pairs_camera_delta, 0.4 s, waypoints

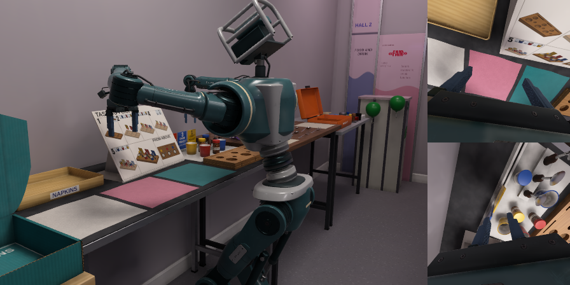R -123 -115 1954, -1 98 18, 100 -1 10, 36. L -333 -43 1365, 0 98 19, 52 -16 84, 110. Base. Camera 1263, 0 -98 -19

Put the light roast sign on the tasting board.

R: position x=-4 y=-3 z=+21 rotation rx=-0.2 ry=+25.0 rz=+4.8 | base forward=+0 left=+0 turn_left=+0.0
